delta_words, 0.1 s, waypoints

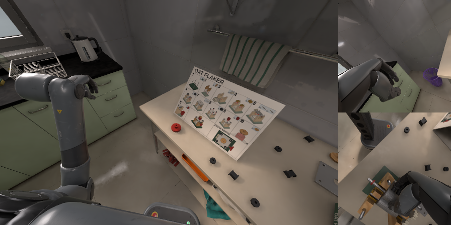R 582 431 -56, 56 64 -53, -44 77 47, 23, tips 16 27 123, 25 67 125, 6 67 124, -14 43 56. L -346 332 429, -5 94 34, 9 34 -94, 14, tips 16 -31 123, 25 -62 124, 6 -62 124, -13 -40 66. Base. Camera 558, 0 73 68, 100 0 0

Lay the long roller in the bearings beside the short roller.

R right 1 down 4 away 2 tipnear 1 tipleft 1 close 14t507535485i498480493m500482492r500500500 L right 0 open 1t500501500i500500500m500500500r500500500 B500500500
